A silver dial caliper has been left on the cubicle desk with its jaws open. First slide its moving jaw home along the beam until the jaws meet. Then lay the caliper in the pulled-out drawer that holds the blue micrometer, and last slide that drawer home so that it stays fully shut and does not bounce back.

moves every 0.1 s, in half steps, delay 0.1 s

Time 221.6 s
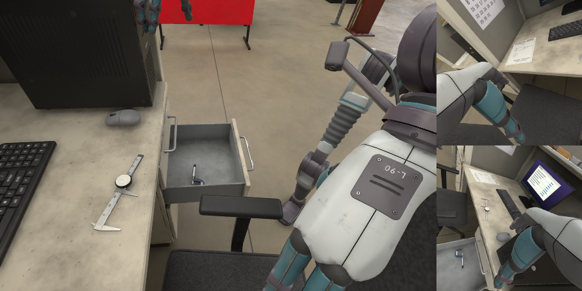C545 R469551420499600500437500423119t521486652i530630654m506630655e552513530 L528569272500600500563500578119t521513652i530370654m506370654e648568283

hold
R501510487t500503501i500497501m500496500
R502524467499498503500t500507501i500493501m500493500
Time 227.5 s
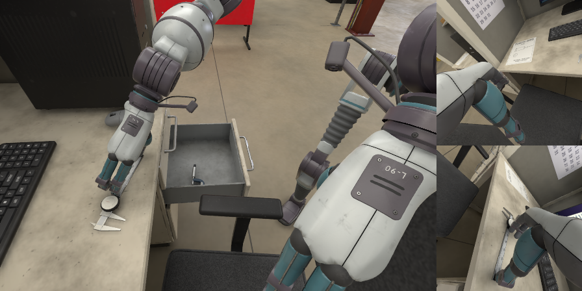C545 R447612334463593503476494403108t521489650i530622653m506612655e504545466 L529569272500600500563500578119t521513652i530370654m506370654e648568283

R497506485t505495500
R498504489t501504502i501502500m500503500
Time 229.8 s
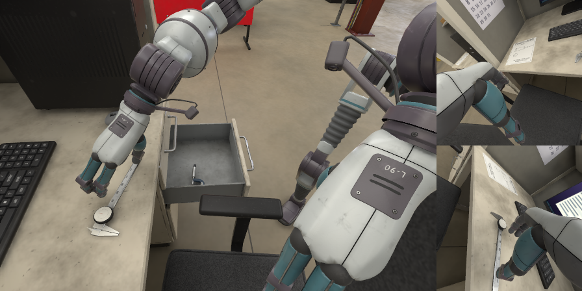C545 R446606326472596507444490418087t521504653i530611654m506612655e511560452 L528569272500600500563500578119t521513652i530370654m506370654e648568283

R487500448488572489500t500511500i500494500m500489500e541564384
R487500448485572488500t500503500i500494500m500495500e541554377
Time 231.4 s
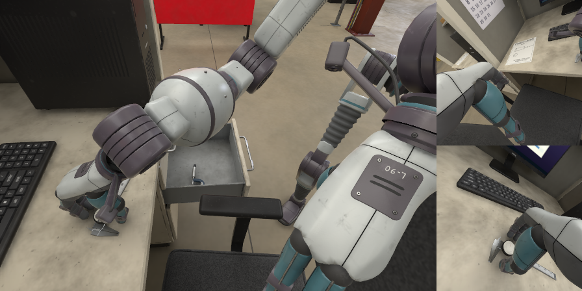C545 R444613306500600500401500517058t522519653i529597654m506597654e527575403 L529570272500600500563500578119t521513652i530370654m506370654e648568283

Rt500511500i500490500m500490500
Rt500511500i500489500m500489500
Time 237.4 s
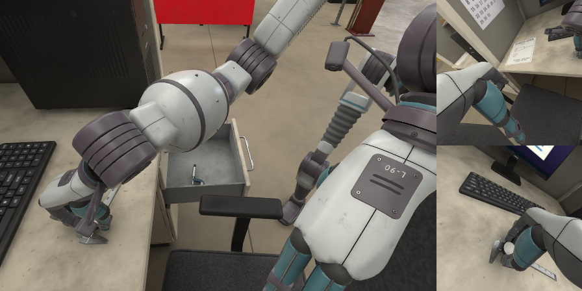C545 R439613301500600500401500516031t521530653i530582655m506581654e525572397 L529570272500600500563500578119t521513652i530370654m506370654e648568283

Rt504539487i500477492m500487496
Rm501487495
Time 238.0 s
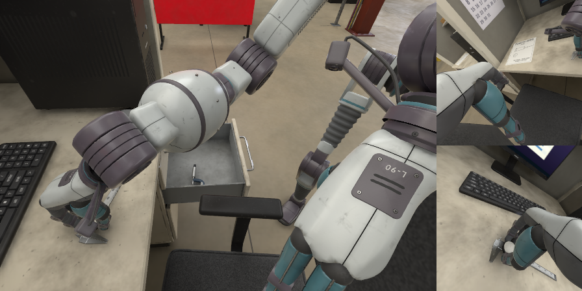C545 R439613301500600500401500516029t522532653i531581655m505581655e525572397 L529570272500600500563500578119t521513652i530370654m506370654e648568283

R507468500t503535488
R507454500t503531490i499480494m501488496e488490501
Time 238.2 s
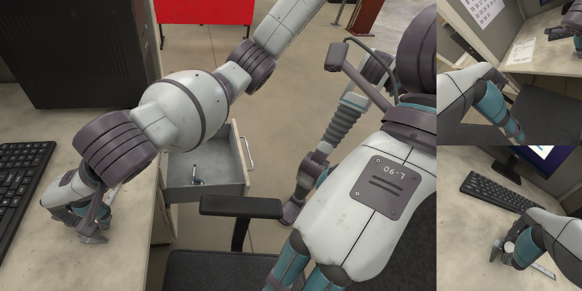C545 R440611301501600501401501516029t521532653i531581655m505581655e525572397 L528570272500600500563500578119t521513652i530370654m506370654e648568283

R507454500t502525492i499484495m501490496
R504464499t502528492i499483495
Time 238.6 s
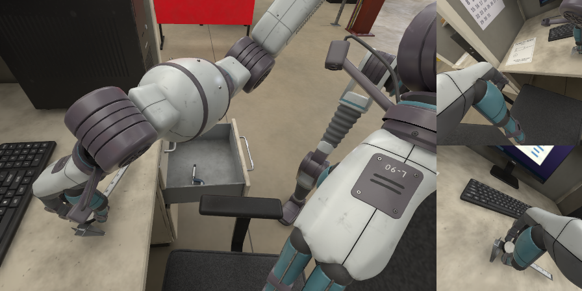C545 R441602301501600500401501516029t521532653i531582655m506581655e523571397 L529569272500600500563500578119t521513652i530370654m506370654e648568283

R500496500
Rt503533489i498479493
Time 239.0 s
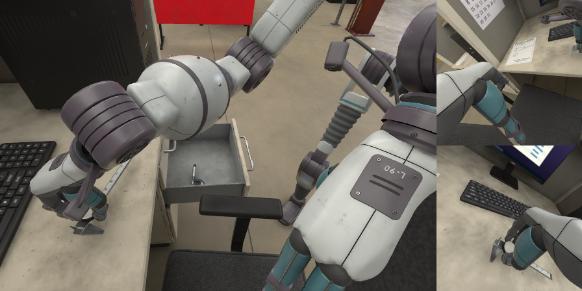C545 R441602301501600501401501516029t521532653i530582655m506581655e523570397 L529570272500600500563500578119t521513652i530370654m506370654e648568283

hold
hold
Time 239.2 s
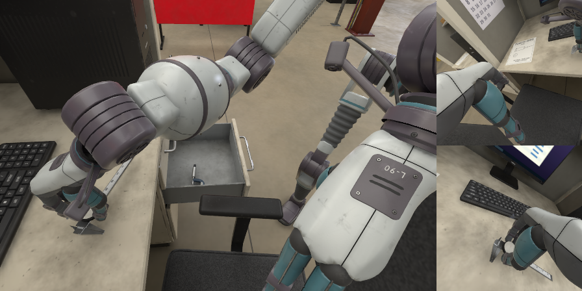C545 R441602301501600501401501516029t521532653i530582655m506581655e523570397 L528570272500600500563500578119t521513652i530370654m506370654e648568283

R499500503
hold
hold
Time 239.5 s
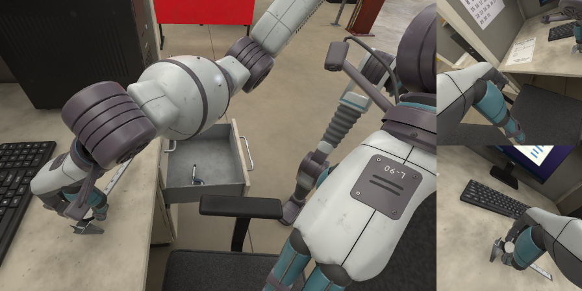C545 R441602301501600501401501516029t521532653i530582655m506581655e523570397 L529570272500600500563500578119t521513652i530370654m506370654e648568283

hold
R512496511
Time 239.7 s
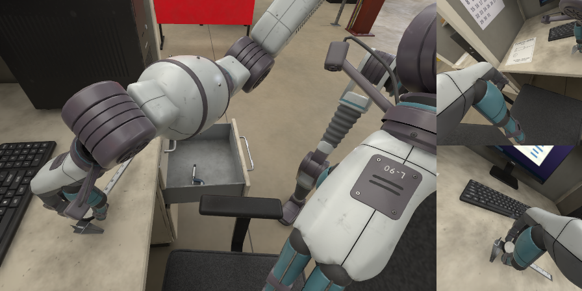C545 R441602301501600501401501516029t521532653i530582655m506581655e523570397 L528570272500600500563500578119t521513652i530370654m506370654e648568283

R527492526
R545486542503498501500
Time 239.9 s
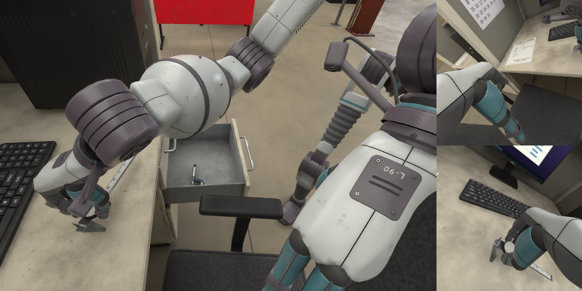C545 R443601303501600501401501516029t521532653i530582655m506581655e524572400 L528570272500600500563500578119t521513652i530370654m506370654e648568283

R558482555502496499500
R567480568500496500500e523528578
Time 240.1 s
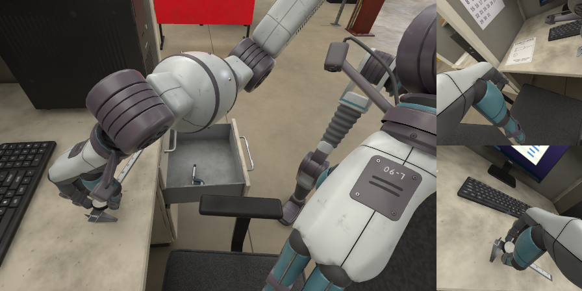C545 R449599309501600501401501515029t521532653i530582655m506581655e527575406 L528570272500600500563500578119t521513652i530370654m506370654e648568283

R572478579500496500500e524526587
R573480584502496499500e526522590
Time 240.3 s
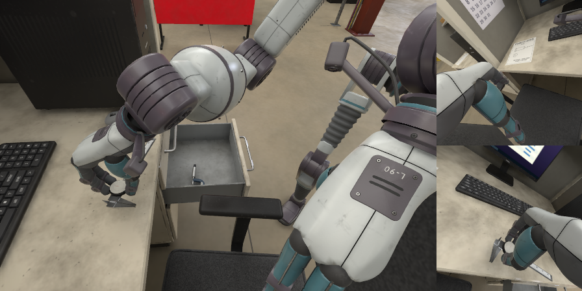C545 R457597317500600500401500513029t521532653i530582655m506581655e530578416 L529570272500600500563500578119t521513652i530370654m506370654e648568283

R570482588503496498500e528518589
R565484591503496498500e528514592
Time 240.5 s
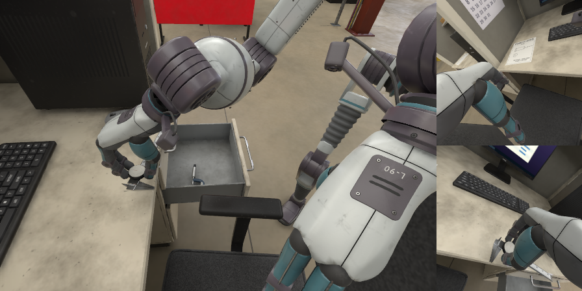C545 R464595327500600500401500512029t521532653i530582655m506581655e533580425 L528570272500600500563500578119t521513652i530370654m506370654e648568283

R559488596502494499500e529510598
R554490599501494497500e531504602
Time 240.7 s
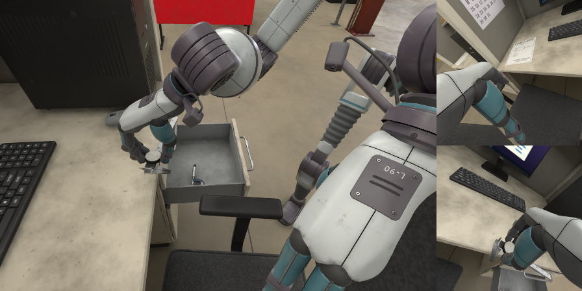C545 R471594337499600500400499510029t521532653i530582655m506581655e536582436 L529570272500600500563500578119t521513652i530370654m506370654e648568283

R550490601501494497500e532498606
R544494603502494499500e534490609
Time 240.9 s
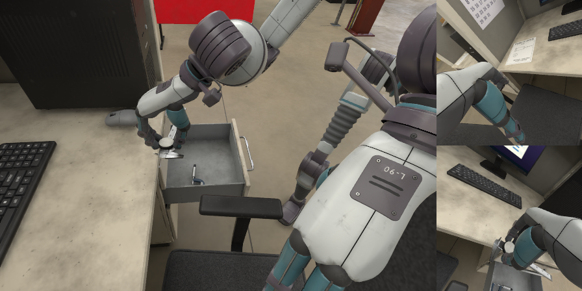C545 R476593348500600499400500508029t521532653i530582655m506581655e540581448 L528569272500600500563500578119t521513652i530370654m506370654e648568283

R541500605503494498500e536484613
R536504605503494498500
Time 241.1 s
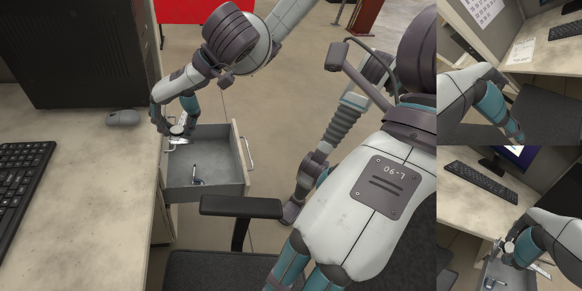C545 R480593359500600500400500505029t521532653i530582655m506581655e544580460 L529570272500600500563500578119t521513652i530370654m506370654e648568283

R537514603502492499500
R538526600502492499500
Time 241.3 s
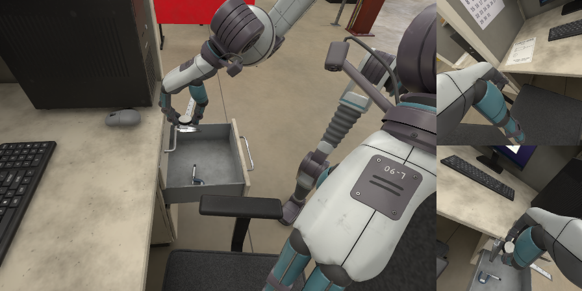C545 R484594370500600500400500502029t521532653i530582655m506581655e550577473 L528570272500600500563500578119t521513652i530370654m506370654e648568283

R540538596502492499500e567460616
R539556587502494499500e572458606
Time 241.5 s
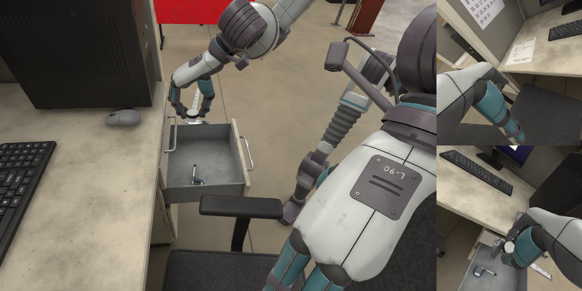C545 R488598380500600500400500500029t521532653i530582655m506581655e558573485 L529570272500600500563500578119t521513652i530370654m506370654e648568283

R536570577501496502500t502533489e575462587
R534584562e575472566
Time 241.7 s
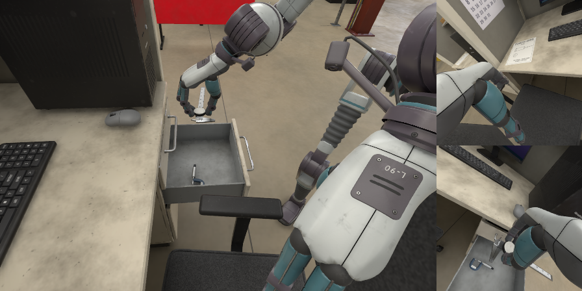C545 R492606389500600500400500498029t521532653i530582655m506581655e566569495 L529570272500600500563500578119t521513652i530370654m506370654e648568283

R532592548e569482546
R528598534e560492525
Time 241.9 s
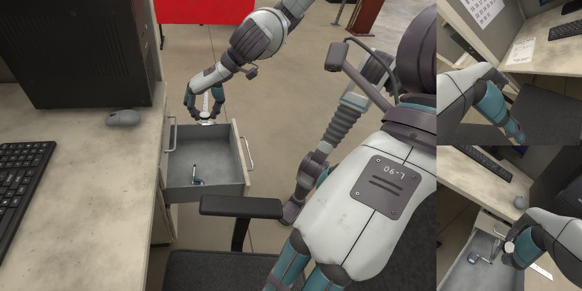C545 R496615394500600500400500498029t521532653i530582655m506581655e573567500 L529569272500600500563500578119t521513652i530370654m506370654e648568283

R527606526e554500512
R524608515e545508499
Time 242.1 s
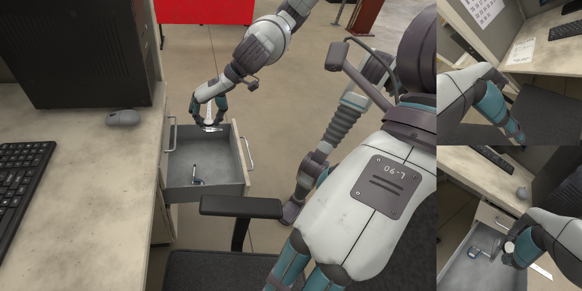C545 R499627397500600500400500498029t521532653i530582655m506581655e579567501 L529570272500600500563500578119t521513652i530370654m506370654e648568283

R522608512e539512491
R519608507e534518482
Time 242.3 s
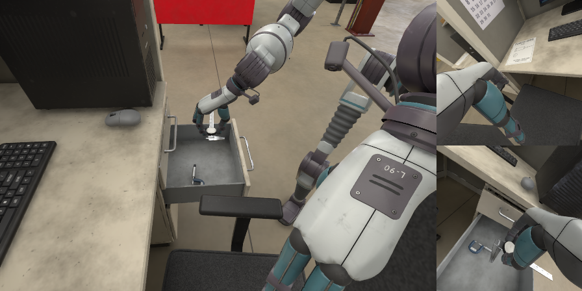C545 R501639398500600501400500498029t521532653i530582655m506581655e583568501 L529570272500600500563500578119t521513652i530370654m506370654e648568283

R515608504500500500500e528520477
R512612504e523524473
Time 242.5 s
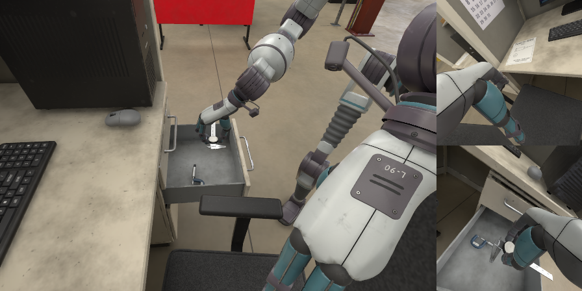C545 R503651399500600501400500498029t521532653i530582655m506581655e586570498 L529570272500600500563500578119t521513652i530370654m506370654e648568283

R505610504e518526469
R502610503e513526465
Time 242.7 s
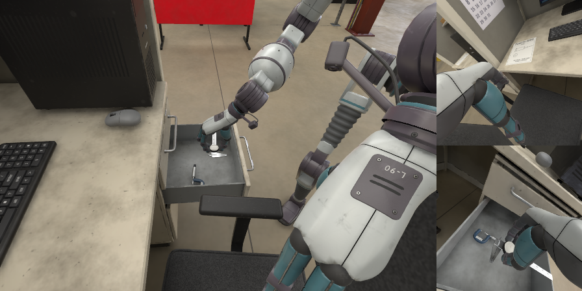C545 R504663399500600501400500498029t521532653i530582655m506581655e588573495 L529570272500600500563500578119t521513652i530370654m506370654e648568283

R500604500e508526461
R502592499e506524462
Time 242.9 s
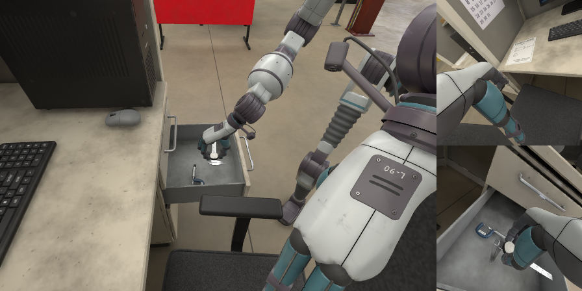C545 R504674399500600501400500498029t521532653i530582655m506581655e589576491 L528569272500600500563500578119t521513652i530370654m506370654e648567283

R500576500e505522468
R499552498e502518474
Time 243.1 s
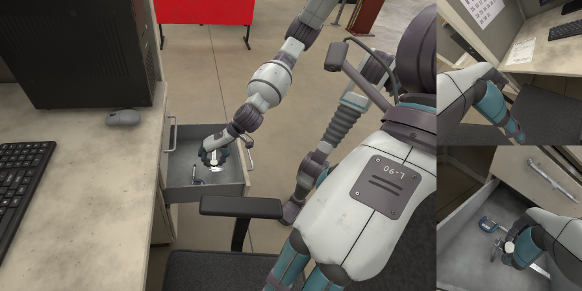C545 R504683399500600501400500497029t521532653i530582655m506581655e589578487 L528570272500600500563500578119t521513652i530370654m506370654e648568283

R501536497e501514480
R499524496e502508484
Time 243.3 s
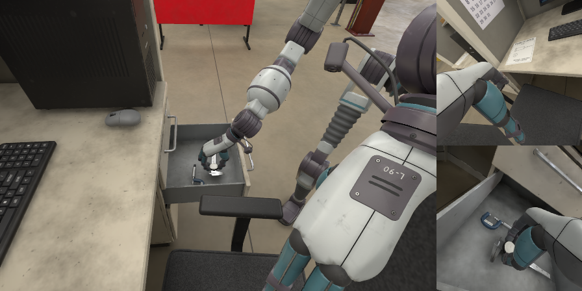C545 R504687398500600501400500498029t521532653i530582655m506581655e589580485 L529570272500600500563500578119t521513652i530370654m506370654e648568283

R501518497e501506487
R501510497e500504493
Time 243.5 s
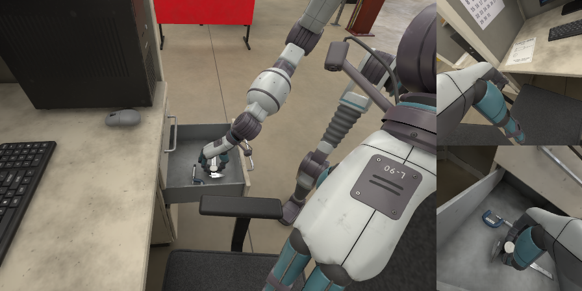C545 R504689398500600501400500497029t521532653i530582655m506581655e590580483 L528569272500600500563500578119t521513652i530370654m506370654e648567283

hold
hold
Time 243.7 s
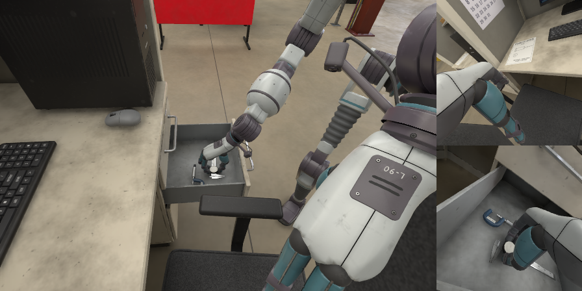C545 R504690398500600501400500497029t521532653i530582655m506581655e590580483 L529570272500600500563500578119t521513652i530370654m506370654e648568283

hold
hold
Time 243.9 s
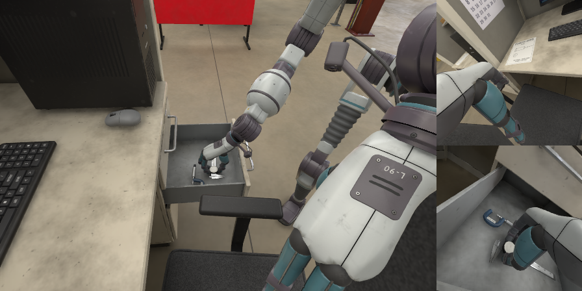C545 R504690398500600501400500497029t521532653i530582655m506581655e590580483 L529570272500600500563500578119t521513652i530370654m506370654e648568283

hold
R498500501
R498504501
R500508500
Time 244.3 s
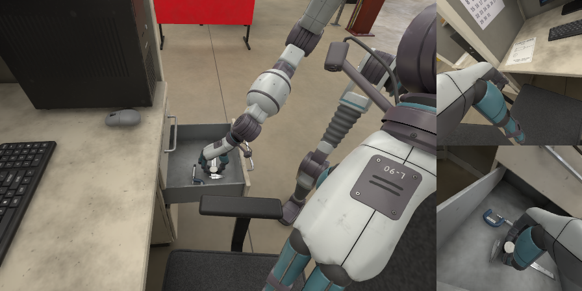C545 R504690398500600501400500498029t521532653i530582655m506581655e589581483 L529570272500600500563500578119t521513652i530370654m506370654e648568283

R500510500
R500500500
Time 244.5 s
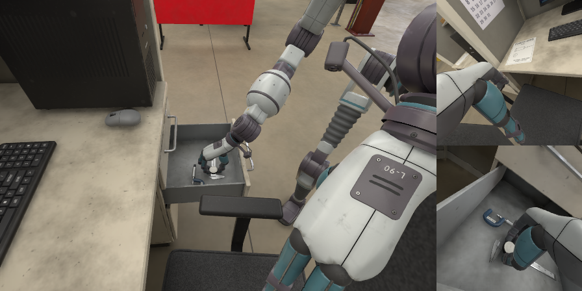C545 R503691398500600501400500498029t521532653i530581655m506581655e590581482 L529570272500600500563500578119t521513652i530370654m506370654e648568283

hold
R500500500
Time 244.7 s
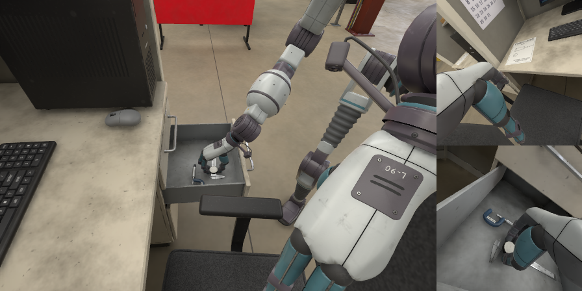C545 R504690398500600501400500498029t521532653i530581655m506581655e590581483 L529570272500600500563500578119t521513652i530370654m506370654e648568283

hold
hold
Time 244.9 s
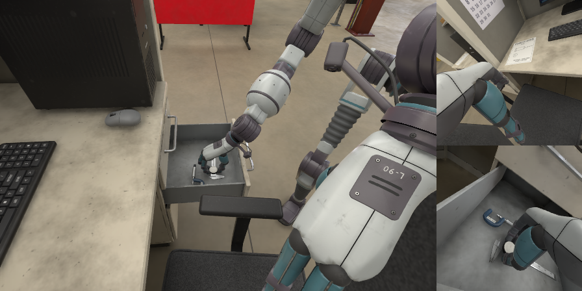C545 R504690398500600501400500498029t521532653i530582655m506581655e590581483 L528570272500600500563500578119t521513652i530370654m506370654e648568283

hold
Rt501524493i500485495m501490496
R500496500t500507499i500496499m500497499
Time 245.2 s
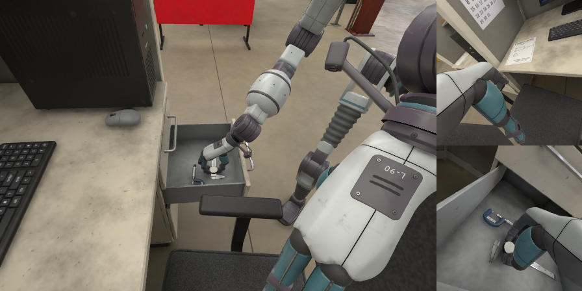C545 R504690398500600501400500498029t521532653i530582655m506581655e590581483 L529570272500600500563500578119t521513652i530370654m506370654e648568283

R500482500t500499500i500501500m500501500
R499462498
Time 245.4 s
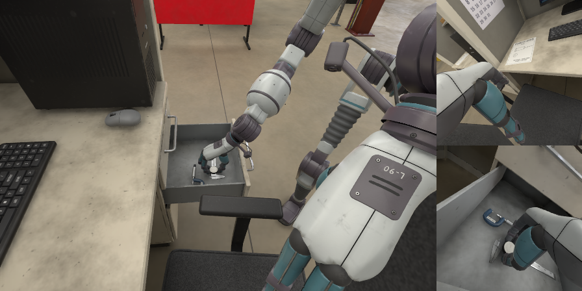C545 R504689398500600501400500498032t521530654i530582655m506582655e590580483 L528570272500600500563500578119t521513652i530370654m506370654e648568283

R501438497i500501500m500501500
R503418498t500500499m500501500e497478535
